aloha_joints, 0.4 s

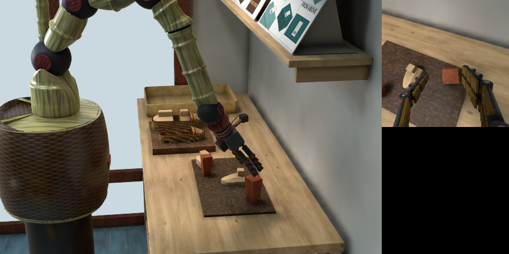R joints 13 32 38 89 105 24 37, 688 -43 155, 50 29 -82, 49 -87 -1, 78. Torso joints 417. Camera 461 -1764 1006, 2 92 -38, 100 -2 0
[0.233, 0.554, 0.667, 1.556, 1.828, 0.420, 0.651, 0.59, 0.417]

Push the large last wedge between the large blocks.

[0.250, 0.582, 0.664, 1.527, 1.818, 0.421, 0.643, 0.59, 0.417]
